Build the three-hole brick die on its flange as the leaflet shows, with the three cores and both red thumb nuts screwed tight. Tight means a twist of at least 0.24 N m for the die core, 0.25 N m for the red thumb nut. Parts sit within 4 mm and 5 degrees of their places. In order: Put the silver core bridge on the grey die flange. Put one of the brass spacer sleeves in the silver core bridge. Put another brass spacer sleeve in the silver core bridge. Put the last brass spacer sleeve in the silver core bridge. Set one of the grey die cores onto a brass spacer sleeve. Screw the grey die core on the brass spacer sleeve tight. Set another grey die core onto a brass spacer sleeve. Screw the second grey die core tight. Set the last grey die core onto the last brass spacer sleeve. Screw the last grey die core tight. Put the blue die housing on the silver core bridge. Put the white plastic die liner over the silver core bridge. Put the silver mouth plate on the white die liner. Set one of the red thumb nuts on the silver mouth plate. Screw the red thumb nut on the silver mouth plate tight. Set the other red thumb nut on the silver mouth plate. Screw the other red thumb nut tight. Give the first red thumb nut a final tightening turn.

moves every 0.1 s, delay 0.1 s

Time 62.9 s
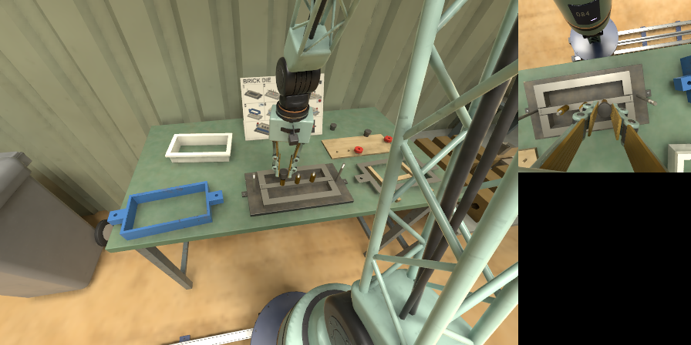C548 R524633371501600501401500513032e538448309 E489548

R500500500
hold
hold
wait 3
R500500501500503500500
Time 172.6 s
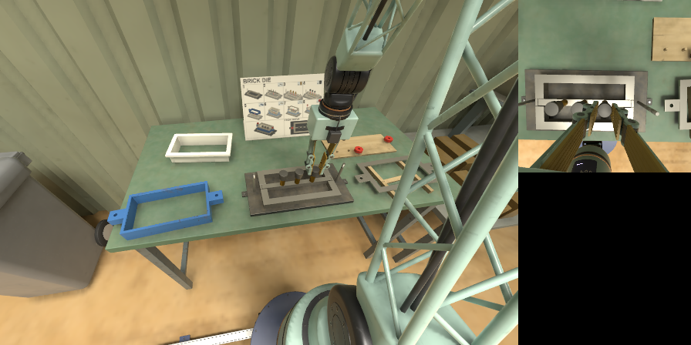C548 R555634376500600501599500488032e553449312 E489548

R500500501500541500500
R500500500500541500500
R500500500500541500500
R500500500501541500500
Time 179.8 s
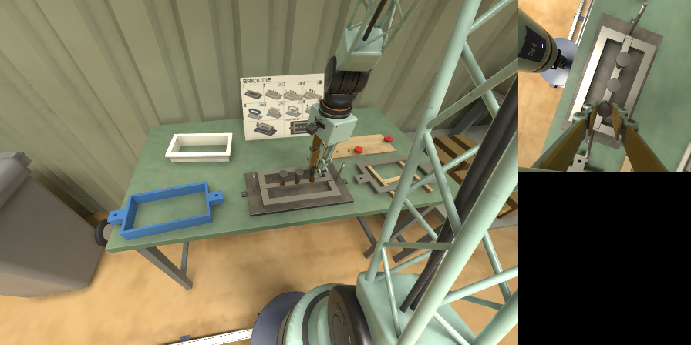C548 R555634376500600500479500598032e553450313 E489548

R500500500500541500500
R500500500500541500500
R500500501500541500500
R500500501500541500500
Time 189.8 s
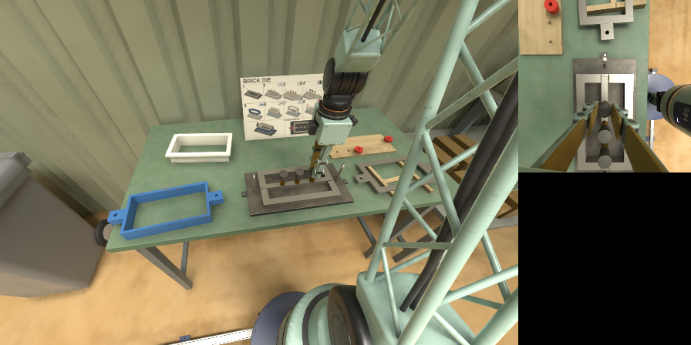C548 R555635376501600500486500401032e552450314 E489548

R500501500500541500500
R500501500500541500500
R500501500500541500500
R500501501500539500500
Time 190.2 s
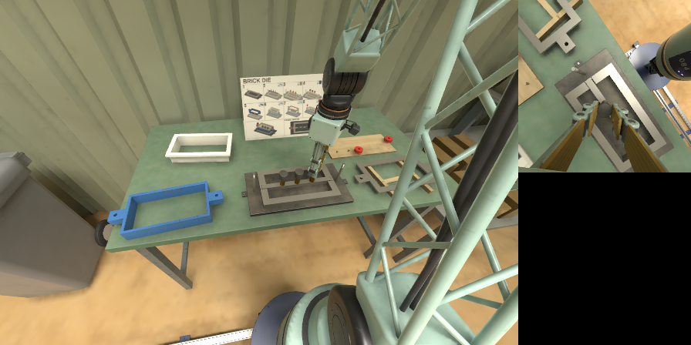C548 R555635376501600499432500426033e552450314 E489548

R500501500500534500500
R500500500501529500500
R500500500500524500500
R500500500500520500500
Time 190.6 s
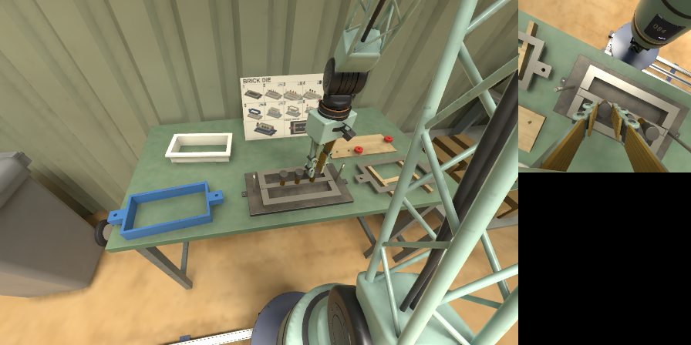C548 R555635376500600500408500462033e553450314 E489548

R500500501500518500500
R500500500500513500500
hold
hold
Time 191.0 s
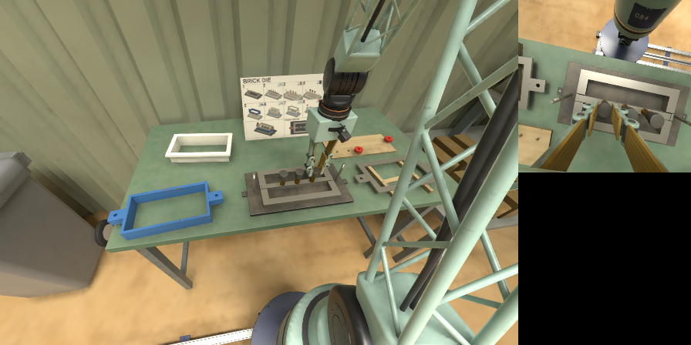C548 R555635376500600499402500478032e553450314 E489548

R500500500500501500517
hold
hold
R500498500500500500500
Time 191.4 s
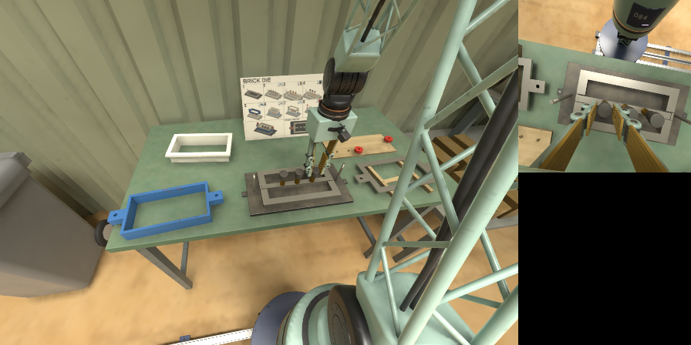C548 R555635376500600499402500479049e553450314 E489548

R498487500500498500500
R494477502501495501540
R480478507503490502540
R466487513505486502540
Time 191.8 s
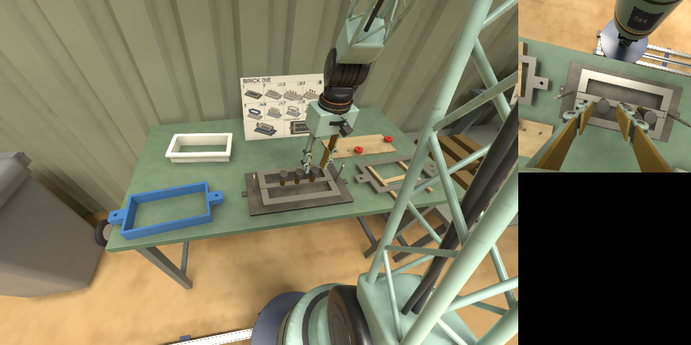C548 R551628377499600501404499472072e551447307 E489548

R454496518507483502540
R449500518509483502540
R447503519510483502540
R447503518510483503540
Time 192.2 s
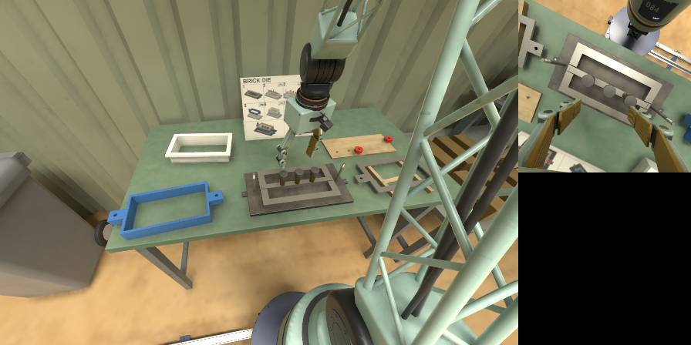C548 R531627384498599512414504449130e543447306 E489548

R447503516510483503540
R447503513509483502532
R447501505508482502500
R447502499507481502500
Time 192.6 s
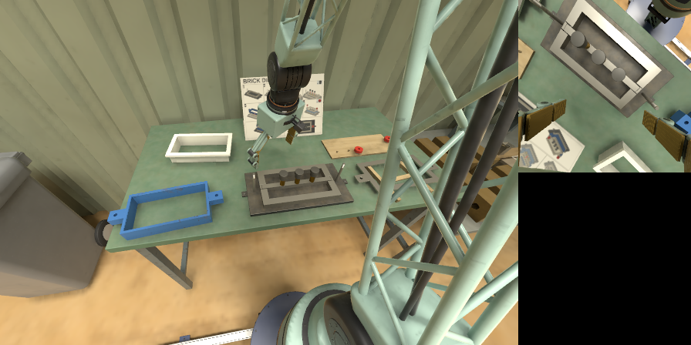C548 R509628390494597523430512430176e534448307 E489548

R447502490506481501500
R447503482505482501500
R450503473503482501500
R452503467502482501500
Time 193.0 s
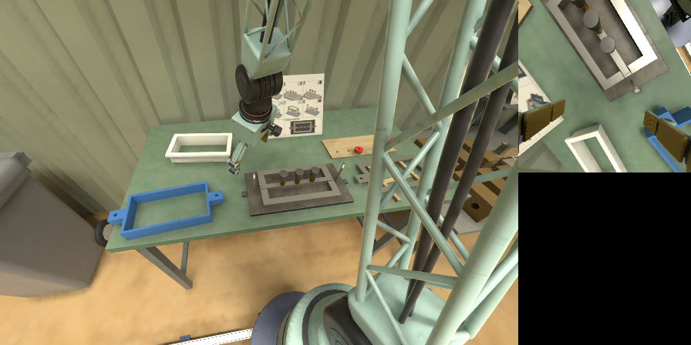C548 R488629383489596527451519415176e525448304 E489548

R453503465500482501500
R454503463499483501500
R454503465498484501500
R453502466496484501500
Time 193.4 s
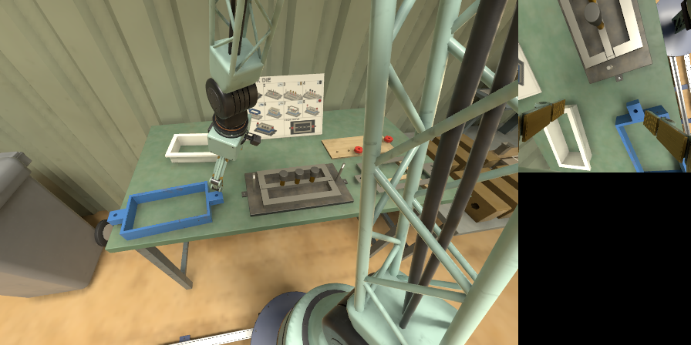C548 R469630369483595525474520406176e518448299 E489548

R451503468495483502500
R450502471493484503500
R449502473492484503500
R448501476491484504500
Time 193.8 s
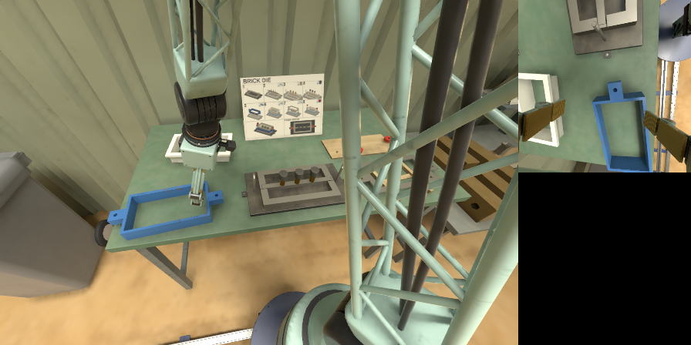C548 R448632356479597514497514401176e509450298 E489548

R448502477491484505500
R451505479490485506500
R457511483491487507500
R465518487493490507500
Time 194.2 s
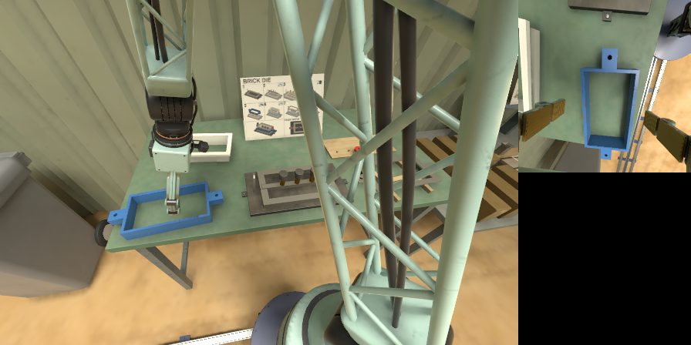C548 R428635347473596499517503402176e498455303 E489548

R478522491495494505500
R489522495497496504500
R496513499
R499505500
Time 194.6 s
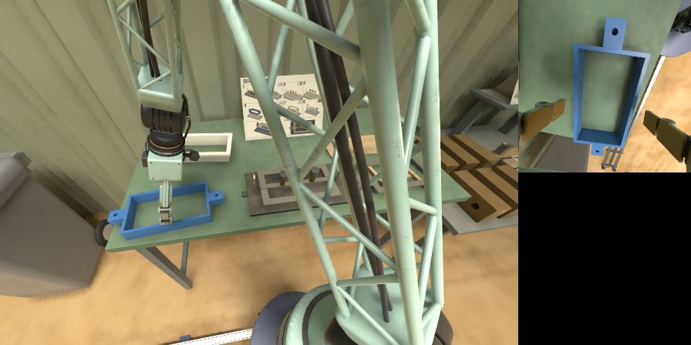C548 R422643345470595493524500403176e490461309 E489548

hold
hold
R498508501
R496516501
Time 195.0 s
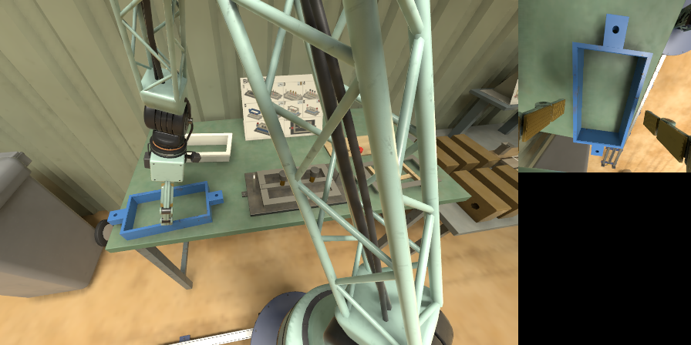C548 R421644345469595492524500403176e489461311 E489548

R493521500
R494520498
R495515499
R496511499
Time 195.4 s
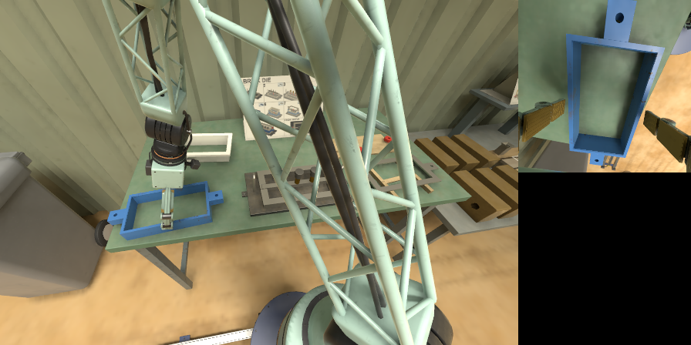C548 R419652345469595492524500403176e483466315 E489548

R497505499
R498503500
hold
R500501500
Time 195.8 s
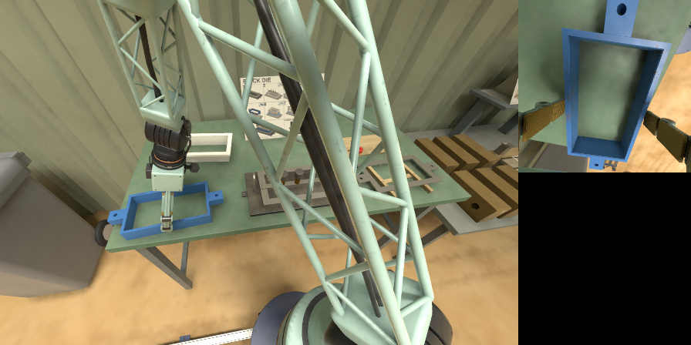C548 R418654345469595492524500403176e482467316 E489548

hold
R500500500500500500472
hold
hold
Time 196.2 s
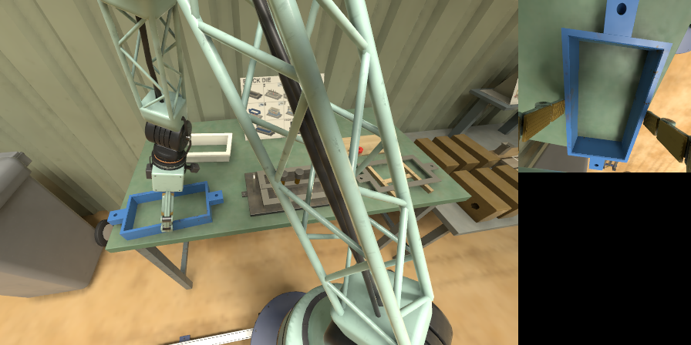C548 R418654345469595492524500403171e482467316 E489548

hold
hold
hold
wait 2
R500488500
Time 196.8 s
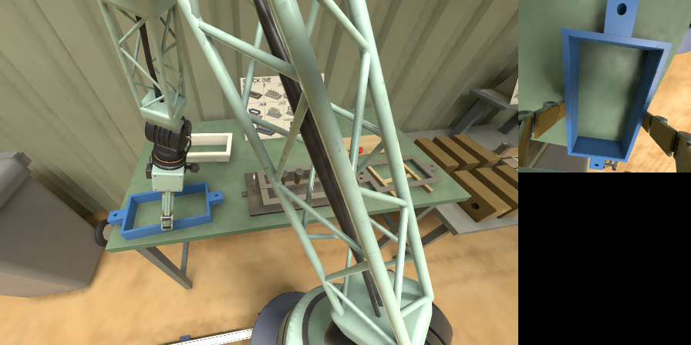C548 R418654345469595492524500403159e482467316 E489548

R500475500
R501461501
R504450501
R510446503500501502500
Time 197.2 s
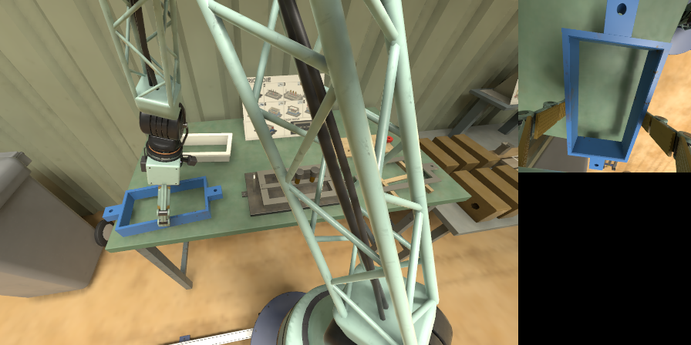C548 R419642344470595492524499403159e490460308 E489548

R518448505
R529458508500501502500
R539467510
R546477511500502500500
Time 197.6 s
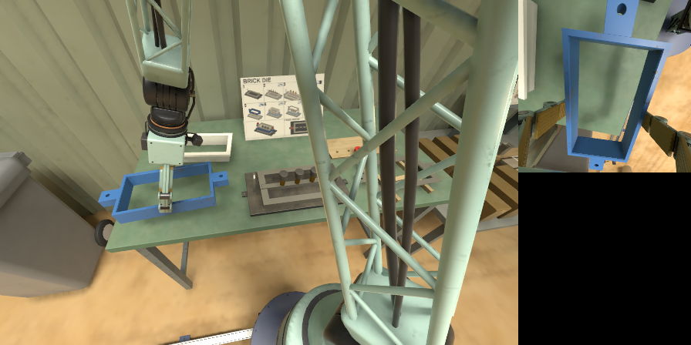C548 R430625347468594492523500403159e506451300 E489548

R551485512
R553490513
R553493513500501498500
R554494513500502498500
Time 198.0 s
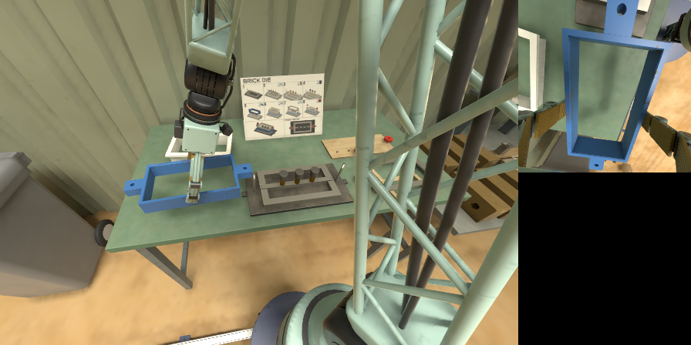C548 R452621353467594492522500402159e519448299 E489548

R554494511
R554494511501502498500
R553495511
R554494511500502497500
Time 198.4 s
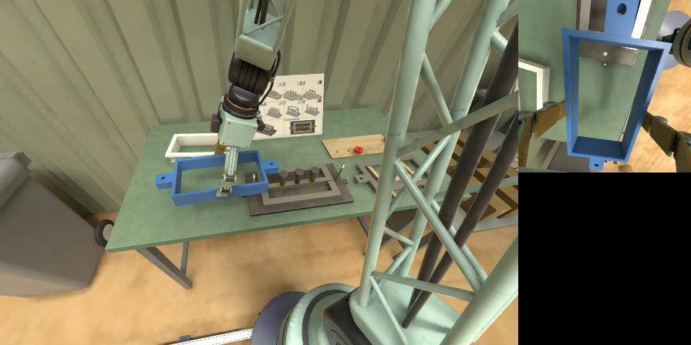C548 R474621357466594493520500402159e530446299 E489548

R554493511500502497500
R554494511
R554495511
R554495512501502497500
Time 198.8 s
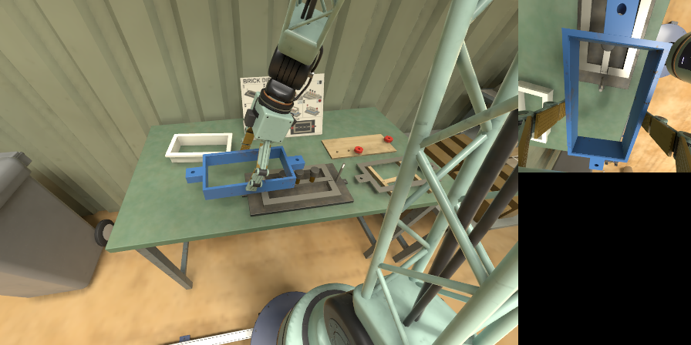C548 R496619362466594493519500402159e540445299 E489548

R554494513
R553494513500502497500
R553494513
R551496513
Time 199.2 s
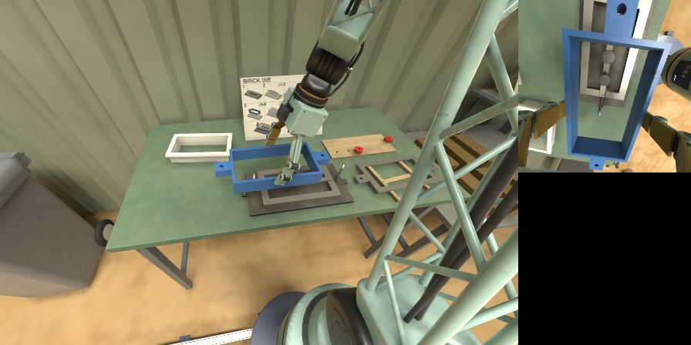C548 R519618367466594493518499402159e549445301 E489548

R548498513501502497500
R542504512
R534509509
R522513506500501498500
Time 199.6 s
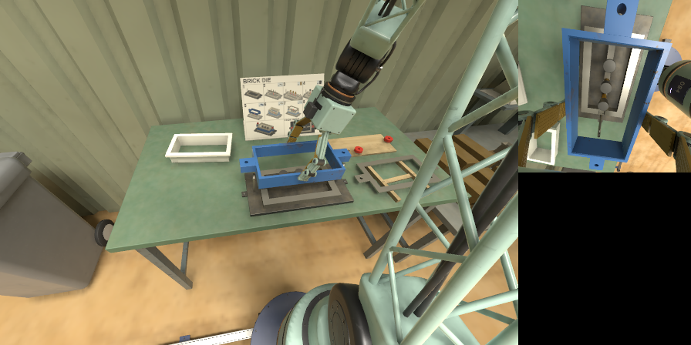C548 R536621372467594495516500401159e556447306 E489548

R512514502
R504507501
R501499500
hold
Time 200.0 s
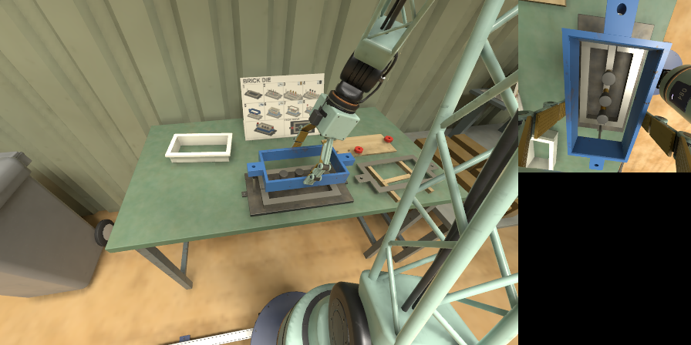C548 R539626373468595495515499401159e558449311 E489548

R501496500
hold
R501498500
R501499500501500500500
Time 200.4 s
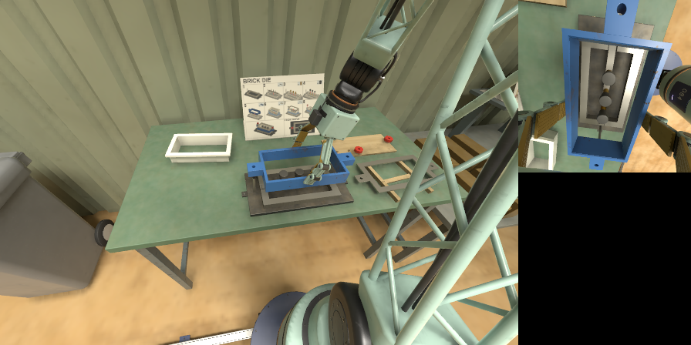C548 R539627373468595495515500401159e558449311 E489548

R500501500
R500501499
R501501500
R501500500
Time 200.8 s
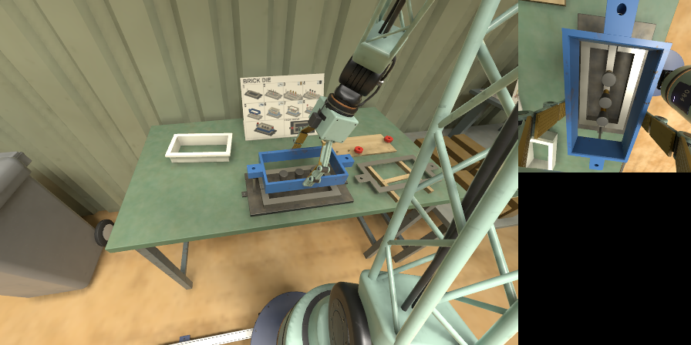C548 R539629373468595496515500401159e558450313 E489548

R501500500
R501500500
hold
hold
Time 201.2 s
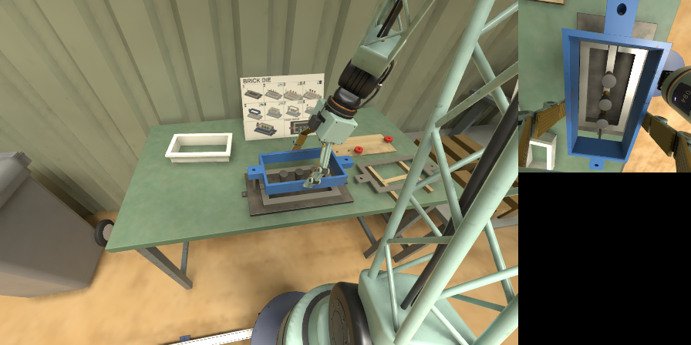C548 R539631373468595496516501401159e558450314 E489548

hold
R500503500
R500511500
R500515500
